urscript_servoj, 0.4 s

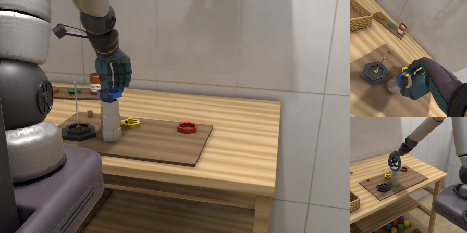R joints -5 26 -2 112 25 6 -27, 562 52 144, 1 0 -100, 99 11 1, 52, tips 15 14 124, 21 80 126, 5 81 125, -13 72 122, -27 74 109. Torso joints 697. Camera -423 -339 469, 91 20 -35, 21 -98 1
servoj([-0.0830, 0.4482, -0.0274, 1.9484, 0.4429, 0.1005, -0.4737])
rq_move(118)
set_thumb([0.015, 0.014, 0.124])
set_index([0.021, 0.080, 0.126])
set_middle([0.005, 0.081, 0.125])
set_ring([-0.013, 0.072, 0.122])
set_little([-0.027, 0.074, 0.109])
set_torso([0.697])

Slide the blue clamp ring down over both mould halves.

servoj([-0.0032, 0.5502, 0.0746, 1.9648, 0.4466, -0.0274, -0.4853])
rq_move(158)
set_thumb([0.018, 0.053, 0.112])
set_index([0.021, 0.055, 0.121])
set_middle([0.004, 0.065, 0.122])
